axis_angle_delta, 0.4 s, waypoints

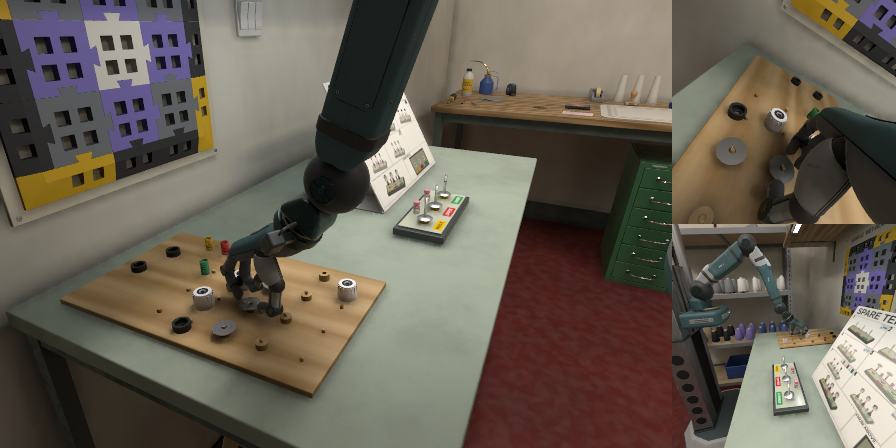R 606 -30 13, 6 18 -98, 94 -34 0, 23, tips 17 20 106, 17 73 107, 6 43 74. Base. Camera 316 395 375, 32 -85 -42, -93 -36 0

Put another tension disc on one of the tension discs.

position: 0.0 0.0 0.0; rotation: 0.10 0.78 -0.62 0.4; gripper: 1.5; thumb: 0.0 0.5 0.0; index: 0.0 -0.6 0.0; middle: 0.0 0.0 0.0
base: 0.0 0.0 0.0
